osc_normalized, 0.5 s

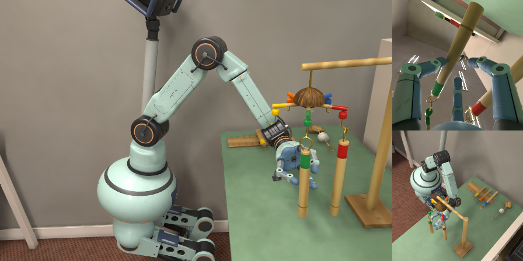R 451 -379 192, 11 -99 -5, 99 10 8, 44, tips 0 -32 147, 25 15 146, -25 15 146. Base. Camera 213 -1007 641, -6 91 -42, 100 2 -9

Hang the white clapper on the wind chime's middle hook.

[-0.007, 0.062, 0.000, 0.009, -0.010, 0.000, 0.22, 0.000, -0.027, 0.004, 0.028, 0.018, -0.001, -0.028, 0.018, -0.001, 0.000, 0.000, 0.000]
